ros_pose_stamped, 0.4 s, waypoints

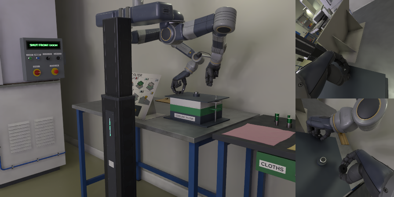R 373 -243 1078, 0 0 -100, 65 76 0, 23, tips 15 25 125, 24 64 126, 6 64 125, -10 43 56, -22 42 51. L 316 -54 1017, -1 0 -100, 69 -72 -1, 22, tips 14 -27 124, 24 -65 125, 5 -63 126, -10 -43 56, -22 -42 51. Base. Camera -962 -1181 1270, 66 73 -17, 74 -67 -1
right_pose: {position: {x: 0.3731, y: -0.2434, z: 1.0778}, orientation: {x: -0.349, y: -0.937, z: 0.000, w: 0.002}}
right_gripper: {position: 0.0234}
right_thumb: {thumb_x: 0.0151, thumb_y: 0.0253, thumb_z: 0.1246}
right_index: {index_x: 0.0237, index_y: 0.0637, index_z: 0.1256}
right_middle: {middle_x: 0.0061, middle_y: 0.0636, middle_z: 0.1254}
right_ring: {ring_x: -0.0102, ring_y: 0.0429, ring_z: 0.0559}
right_little: {little_x: -0.0219, little_y: 0.0415, little_z: 0.0512}
left_pose: {position: {x: 0.3156, y: -0.0537, z: 1.0166}, orientation: {x: -0.928, y: -0.374, z: 0.004, w: 0.002}}
left_gripper: {position: 0.0218}
left_thumb: {thumb_x: 0.0144, thumb_y: -0.0270, thumb_z: 0.1238}
left_index: {index_x: 0.0235, index_y: -0.0646, index_z: 0.1249}
left_middle: {middle_x: 0.0051, middle_y: -0.0630, middle_z: 0.1256}
left_ring: {ring_x: -0.0100, ring_y: -0.0433, ring_z: 0.0561}
left_little: {little_x: -0.0218, little_y: -0.0419, little_z: 0.0510}
base: {forward: 0.0000, left: 0.0000, turn_left: 0.000}

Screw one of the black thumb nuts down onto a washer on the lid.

right_pose: {position: {x: 0.3733, y: -0.2429, z: 1.0779}, orientation: {x: -0.349, y: -0.937, z: 0.000, w: 0.002}}
right_gripper: {position: 0.0083}
right_thumb: {thumb_x: 0.0175, thumb_y: 0.0413, thumb_z: 0.1206}
right_index: {index_x: 0.0221, index_y: 0.0528, index_z: 0.1226}
right_middle: {middle_x: 0.0060, middle_y: 0.0606, middle_z: 0.1240}
right_ring: {ring_x: -0.0105, ring_y: 0.0423, ring_z: 0.0564}
right_little: {little_x: -0.0214, little_y: 0.0415, little_z: 0.0518}
left_pose: {position: {x: 0.3168, y: -0.0528, z: 1.0172}, orientation: {x: -0.937, y: -0.350, z: 0.002, w: 0.001}}
left_gripper: {position: 0.0085}
left_thumb: {thumb_x: 0.0150, thumb_y: -0.0298, thumb_z: 0.1234}
left_index: {index_x: 0.0229, index_y: -0.0631, index_z: 0.1244}
left_middle: {middle_x: 0.0050, middle_y: -0.0614, middle_z: 0.1251}
left_ring: {ring_x: -0.0102, ring_y: -0.0435, ring_z: 0.0559}
left_little: {little_x: -0.0214, little_y: -0.0419, little_z: 0.0510}
base: {forward: 0.0001, left: 0.0000, turn_left: 0.000}
